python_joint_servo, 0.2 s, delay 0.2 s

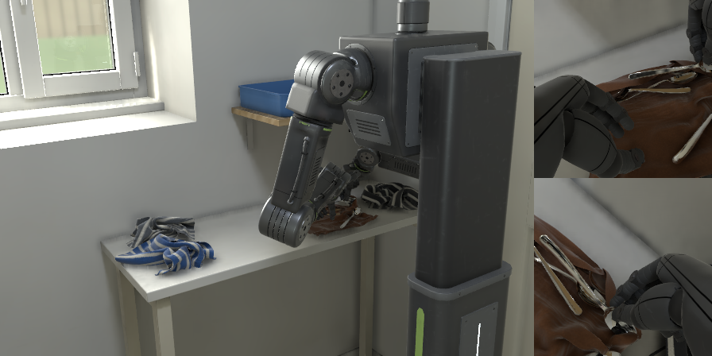R joints 0 21 -26 112 -6 -71 41, 455 -167 854, 5 -1 -100, 99 -14 5, 0, tips 12 44 103, 19 54 105, 5 56 105, -9 36 47, -18 35 42. L joints 7 17 -57 109 -17 -61 80, 392 -43 848, 12 -41 -91, -99 -11 -8, 20, tips 13 -23 104, 18 -56 105, 4 -56 105, -11 -56 102, -24 -58 92. Torso joints 824. Base. Camera -828 902 1420, 82 -50 -29, -53 -85 -3
right.servo_j([-0.004, 0.363, -0.448, 1.961, -0.113, -1.242, 0.715])
right.gripper.move(0.000)
right.move_thumb(0.012, 0.044, 0.103)
right.move_index(0.019, 0.054, 0.105)
right.move_middle(0.005, 0.056, 0.105)
right.move_ring(-0.009, 0.036, 0.047)
right.move_little(-0.018, 0.035, 0.042)
left.servo_j([0.115, 0.303, -1.003, 1.897, -0.303, -1.071, 1.401])
left.gripper.move(0.020)
left.move_thumb(0.013, -0.023, 0.104)
left.move_index(0.018, -0.056, 0.105)
left.move_middle(0.004, -0.056, 0.105)
left.move_ring(-0.011, -0.056, 0.102)
left.move_little(-0.024, -0.058, 0.092)
torso.move(0.824)
base.move(0.000, 0.000, 0.000)

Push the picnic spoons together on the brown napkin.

right.move_thumb(0.014, 0.056, 0.098)
right.move_index(0.019, 0.048, 0.104)
right.move_middle(0.005, 0.052, 0.103)
left.servo_j([0.099, 0.264, -1.006, 1.870, -0.336, -1.078, 1.427])
left.move_thumb(0.012, -0.023, 0.104)
